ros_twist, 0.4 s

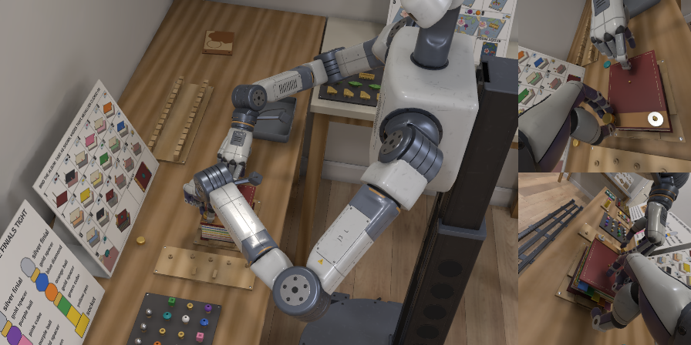R 449 -24 70, 1 17 -98, 9 98 18, 41, tips 15 8 117, 15 86 118, 6 43 74, -10 40 66, -21 39 60. L 496 124 90, 0 1 -100, -45 89 1, 15, tips 16 -30 124, 24 -60 126, 6 -60 125, -10 -41 60, -21 -40 55. Base. Camera 230 1342 1325, 9 -75 -66, -98 -17 6

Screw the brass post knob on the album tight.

right_twist: {linear: {x: 0.000, y: 0.000, z: 0.000}, angular: {x: 0.00, y: 0.00, z: 0.00}}
right_gripper: {position: 0.041}
right_thumb: {thumb_x: 0.000, thumb_y: 0.000, thumb_z: 0.000}
right_index: {index_x: 0.000, index_y: 0.000, index_z: 0.000}
right_middle: {middle_x: 0.000, middle_y: 0.000, middle_z: 0.000}
right_ring: {ring_x: 0.000, ring_y: 0.000, ring_z: 0.000}
right_little: {little_x: 0.000, little_y: 0.000, little_z: 0.000}
left_twist: {linear: {x: -0.001, y: 0.001, z: 0.001}, angular: {x: 0.01, y: -0.02, z: -1.99}}
left_gripper: {position: 0.000}
left_thumb: {thumb_x: 0.002, thumb_y: -0.014, thumb_z: -0.003}
left_index: {index_x: 0.000, index_y: 0.007, index_z: -0.002}
left_middle: {middle_x: 0.000, middle_y: 0.004, middle_z: -0.004}
left_ring: {ring_x: 0.000, ring_y: -0.002, ring_z: -0.002}
left_little: {little_x: -0.002, little_y: -0.001, little_z: -0.002}
cmd_vel: {linear: {x: 0.000, y: 0.000}, angular: {z: 0.000}}
